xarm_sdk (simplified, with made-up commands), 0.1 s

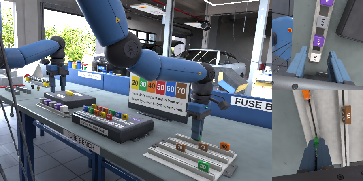R 556 -356 900, 0 0 -100, -100 -3 0, 8. L 365 305 984, 0 0 -100, 100 3 0, 44. Base. Camera -115 -655 1176, 73 66 -18, 68 -73 5
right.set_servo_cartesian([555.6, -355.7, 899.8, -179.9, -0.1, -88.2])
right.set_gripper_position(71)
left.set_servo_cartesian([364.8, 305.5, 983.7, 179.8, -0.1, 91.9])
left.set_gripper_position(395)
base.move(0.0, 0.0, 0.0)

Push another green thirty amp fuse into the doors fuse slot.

right.set_servo_cartesian([555.7, -355.8, 909.5, -179.9, -0.1, -88.2])
right.set_gripper_position(0)
left.set_servo_cartesian([364.6, 305.4, 983.9, 179.8, -0.1, 91.9])
base.move(0.0, 0.1, 0.0)
